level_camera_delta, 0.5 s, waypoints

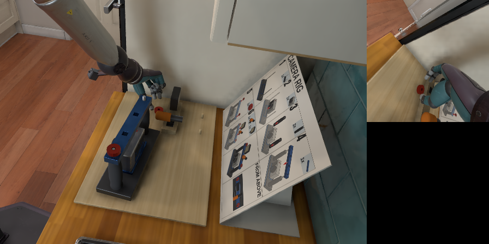R -33 591 731, 43 90 -11, 24 0 97, 41, tips 14 19 124, 24 75 125, 6 75 125, -10 41 66, -21 39 59. Camera 643, 7 68 73, 99 -10 0

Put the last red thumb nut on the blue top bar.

R512529497500499499501t500500500i500500500m500500499r500500500l500500500
